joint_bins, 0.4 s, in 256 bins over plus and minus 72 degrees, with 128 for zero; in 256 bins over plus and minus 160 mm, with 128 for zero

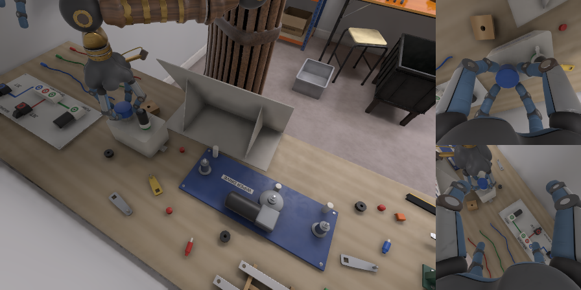R joints -2 2 -6 110 40 -94 62, 567 9 337, 12 66 -74, 75 -55 -37, 195, tips 0 -110 179, 109 0 179, 0 109 179, -109 0 179. L joints -28 -11 26 105 5 -94 -30, 460 259 139, 0 0 -100, -83 56 0, 60, tips 0 38 179, 39 -1 178, 0 -41 178, -39 -1 178. Torso joints 682. Base. Camera 430 844 644, -29 -51 -81, -90 44 4

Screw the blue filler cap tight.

128 128 128 128 128 128 128 255 128 128 128 128 128 128 128 128 128 128 128 128 128 128 128 132 128 124 128 80 128 128 128 129 129 128 128 129 128 127 129 128 128 128 128 128
